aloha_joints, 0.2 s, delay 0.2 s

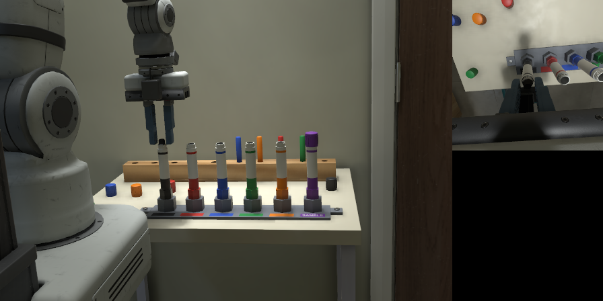R joints 13 8 136 0 37 -13, 393 -79 149, 0 0 -100, -1 -100 0, 21. Torso joints 536. Base. Camera -590 -374 353, 96 17 -23, 16 -99 -5
[0.232, 0.135, 2.369, -0.002, 0.638, -0.225, 0.19, 0.536, 0.000, 0.000, 0.000]

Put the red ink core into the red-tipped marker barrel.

[0.241, 0.116, 2.341, -0.002, 0.685, -0.233, 0.19, 0.536, 0.000, 0.000, 0.000]
